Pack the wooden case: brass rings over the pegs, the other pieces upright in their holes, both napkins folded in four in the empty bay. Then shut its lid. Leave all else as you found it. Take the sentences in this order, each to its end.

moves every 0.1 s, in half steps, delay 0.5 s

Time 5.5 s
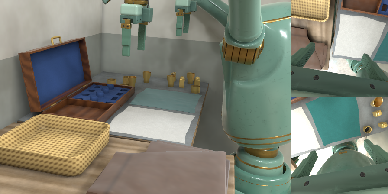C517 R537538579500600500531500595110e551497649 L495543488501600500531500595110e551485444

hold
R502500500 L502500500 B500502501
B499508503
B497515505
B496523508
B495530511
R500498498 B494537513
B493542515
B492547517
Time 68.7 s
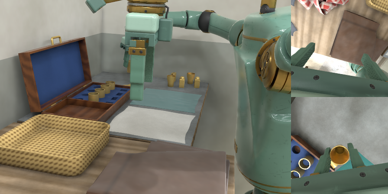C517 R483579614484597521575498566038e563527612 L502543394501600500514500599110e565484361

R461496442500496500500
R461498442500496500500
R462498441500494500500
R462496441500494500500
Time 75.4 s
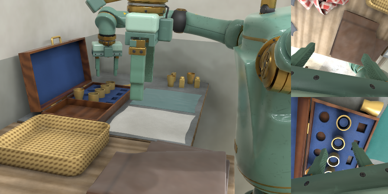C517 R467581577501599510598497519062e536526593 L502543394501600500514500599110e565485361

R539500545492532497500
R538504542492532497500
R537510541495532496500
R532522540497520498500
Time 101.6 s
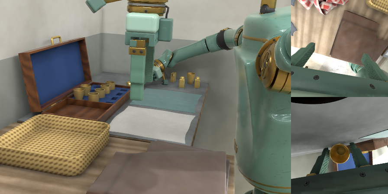C517 R489601619427548452555500416047e590545617 L502543394501600500514500599110e565485361

R500500500500500500497
R500498500500500500497
hold
hold
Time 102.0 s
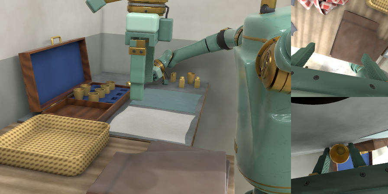C517 R489601619427548452555500416041e590545618 L502543394501600500514500599110e565485361

hold
R503496500
R501492498
R500488500
R500488500
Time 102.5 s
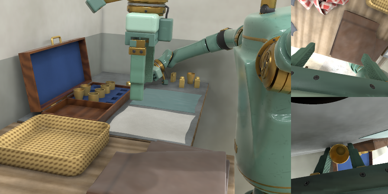C517 R489601619427548452555500416038e589545618 L502543394501600500514500599110e565485361

R500488500
R500490500
R500492500
hold
hold
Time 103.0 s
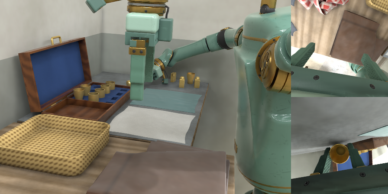C517 R489599619427549452555500416038e590544618 L502543394501600500514500599110e565485361

R503498500
hold
R503498500500498500500
R500492500503496500500
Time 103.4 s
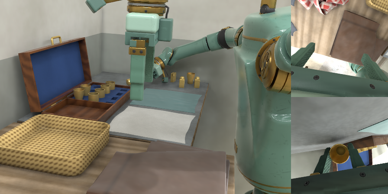C517 R489598619427548452555500416038e590543618 L502543394501600500514500599110e565485361

R500482500508492499500
R501472498516488499500
R504466498520484497500
R504462498522480497500
R500460497524480495500
